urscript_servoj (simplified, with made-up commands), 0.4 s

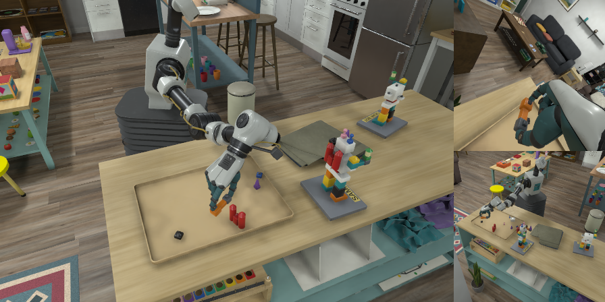R joints 80 53 42 -27 -108 64, 350 -768 182, -12 -4 -99, -58 -81 10, 40, tips 15 11 124, 15 86 126, 7 45 63, -10 43 56, -22 42 51. Torso joints 183. Base. Camera 412 -1376 833, -6 78 -62, 100 8 -1
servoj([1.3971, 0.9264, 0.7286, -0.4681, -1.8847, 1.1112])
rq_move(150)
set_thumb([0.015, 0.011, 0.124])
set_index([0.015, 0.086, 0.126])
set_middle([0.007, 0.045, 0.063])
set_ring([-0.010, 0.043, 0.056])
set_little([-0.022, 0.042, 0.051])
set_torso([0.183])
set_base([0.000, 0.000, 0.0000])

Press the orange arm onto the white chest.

servoj([1.6712, 0.8141, 0.6745, -0.6912, -1.8573, 0.8964])
rq_move(191)
set_thumb([0.016, 0.028, 0.123])
set_index([0.016, 0.068, 0.125])
set_ring([-0.010, 0.042, 0.056])
set_little([-0.021, 0.042, 0.050])
